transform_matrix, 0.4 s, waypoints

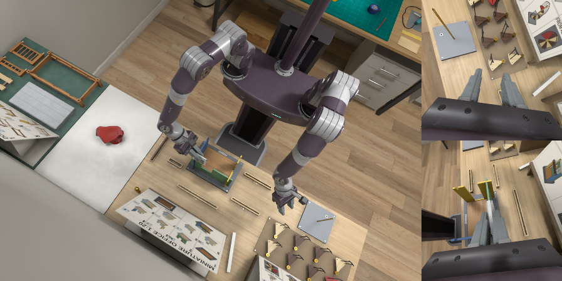R 448 -137 247, 0 69 -72, 100 -1 0, 12. L 449 300 214, 25 49 -83, 89 -46 -1, 39. Base. Camera 785 0 1329, -37 -11 -92, -49 87 9
right matrix: 0.005 1.000 0.004 0.448 0.725 -0.007 0.689 -0.137 0.689 0.000 -0.725 0.247; gripper: 0.012
left matrix: 0.384 0.890 0.245 0.449 0.740 -0.455 0.495 0.300 0.552 -0.008 -0.834 0.214; gripper: 0.039
base: 0.000 0.000 0.000

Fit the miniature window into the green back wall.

right matrix: 0.004 1.000 0.004 0.439 0.721 -0.006 0.693 -0.097 0.693 0.000 -0.721 0.232; gripper: 0.000
left matrix: 0.384 0.890 0.246 0.449 0.740 -0.456 0.495 0.300 0.552 -0.008 -0.834 0.214
